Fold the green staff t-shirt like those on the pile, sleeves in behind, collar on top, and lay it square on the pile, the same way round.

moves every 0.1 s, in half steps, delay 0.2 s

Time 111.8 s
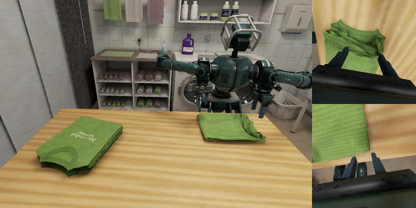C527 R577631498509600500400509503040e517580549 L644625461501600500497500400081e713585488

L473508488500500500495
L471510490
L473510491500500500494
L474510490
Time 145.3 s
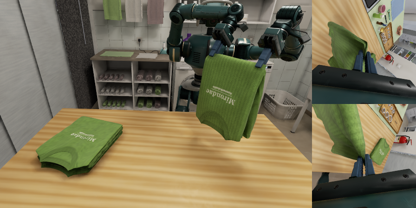C527 R566547450454580462438440449008e535505520 L599547410453580462438440449008e670543476

R481498466495490507500 L495498478495490507500
R480498465494488505500 L493498478495490507500e497496500
R478496466494488505500 L494498479494488505500
R481496466492490506500 L495496481494488505500
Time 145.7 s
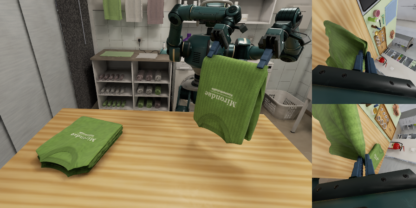C527 R562546443453576455446435447008e533506519 L598546405453576455446435447008e670544475

R483498465492490506500 L492498481495490507500
R480498465495488507500 L493500478495490507500
R478498466494488505500 L491500479494490505500
R480498465494490505500 L491498479494488505500
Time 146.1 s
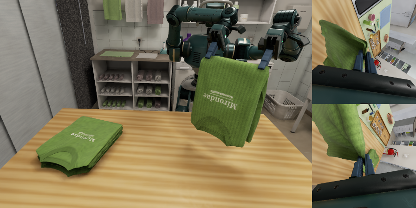C527 R558546435454572447453430446007e531507518 L597546401454572448453430446008e669543475

R480498465494490505500 L491496479494488505500
R480498465494490505500 L491498479494490505500
R481498466495490504500 L489498480494490505500
R481498466495490504500 L491498482494490505500
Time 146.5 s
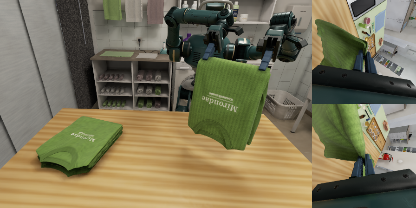C527 R554545428456568442459427446007e528509517 L595546397456568442459427445008e667544474

R480498468492490503500 L491498482494490502500
R480498468492490503500 L489498480494490502500
R480498468495490504500 L488496482494492505500
R481498469495492504500 L489498483495492504500
